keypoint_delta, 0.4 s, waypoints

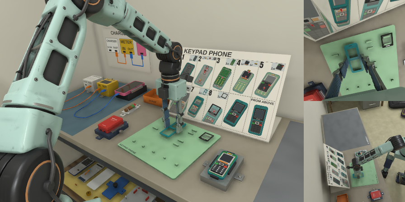R 37 457 734, -1 100 -1, 71 0 -70, 48. Camera 493, -4 43 90, 100 9 0

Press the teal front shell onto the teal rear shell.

R519464466503499495498499504
